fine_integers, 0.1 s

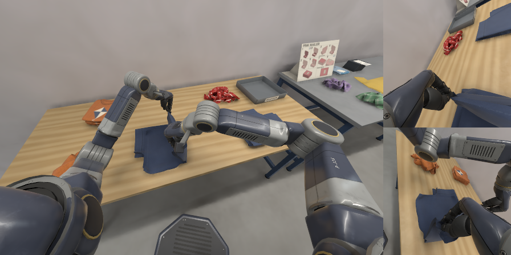R 392 122 979, 0 0 -100, 34 94 0, 0, tips 14 38 125, 21 50 126, 5 53 126, -12 45 121, -28 49 109. L 599 210 984, 0 -1 -100, -93 37 0, 0, tips 11 -46 122, 21 -47 125, 4 -51 126, -13 -47 122, -27 -49 109. Base. Head 9 49. Camera 112 13 1429, 65 10 -75, 15 -99 0
39203,12169,97851,5483,30889,-5,0,1364,3752,12545,2128,5016,12560,492,5299,12600,-1190,4465,12061,-2804,4882,10911,59888,21001,98367,17660,-25912,44,0,1080,-4605,12164,2105,-4744,12471,376,-5134,12645,-1273,-4674,12182,-2736,-4898,10917,0,0,0,1506,8509

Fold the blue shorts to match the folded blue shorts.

37974,14299,95634,5604,30957,-49,0,2074,8327,9887,1828,2574,11353,509,3974,11881,-1121,4169,11905,-2792,4951,10909,59153,23617,96169,17718,-25925,26,0,2046,-7897,10134,1873,-2625,11359,471,-3822,11906,-1272,-4663,12178,-2798,-4842,10903,2,-5,-2,1496,8499
